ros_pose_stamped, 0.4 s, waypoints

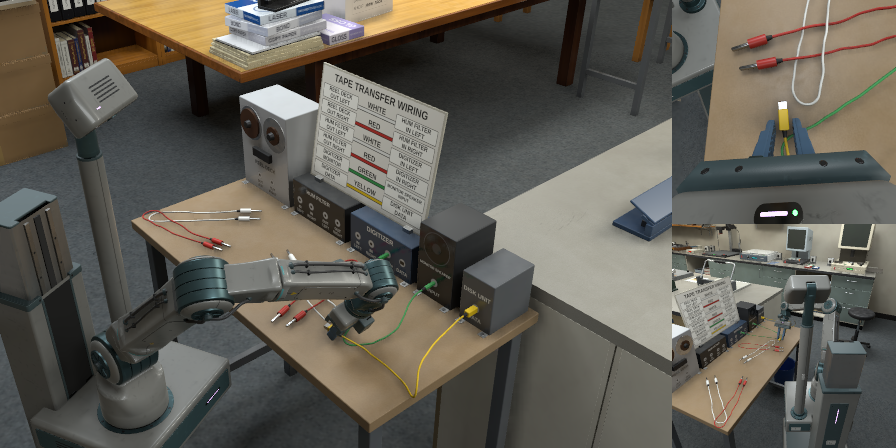R 440 248 16, -47 19 -86, 36 93 1, 24. Base. Camera 975 -922 1086, -36 77 -53, 91 41 -1
pose: {position: {x: 0.4398, y: 0.2481, z: 0.0155}, orientation: {x: -0.176, y: -0.949, z: -0.052, w: 0.257}}
gripper: {position: 0.0236}
base: {forward: 0.0000, left: 0.0000, turn_left: 0.000}

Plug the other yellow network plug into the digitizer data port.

pose: {position: {x: 0.4415, y: 0.2473, z: 0.0154}, orientation: {x: -0.176, y: -0.949, z: -0.052, w: 0.257}}
gripper: {position: 0.0000}
